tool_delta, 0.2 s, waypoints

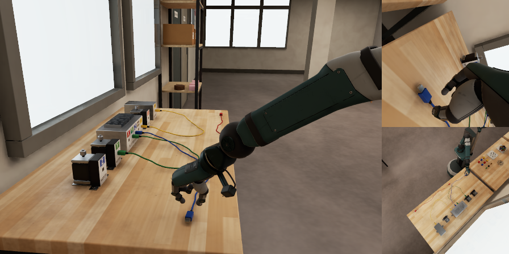R 3 396 665, 9 92 39, -97 0 23, 16, tips 15 25 124, 15 68 125, 6 44 74. Base. Camera 439, 0 29 96, 100 -1 0

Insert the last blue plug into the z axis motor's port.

R522499516500500501493t500505499i500495499m500500496 B500500500
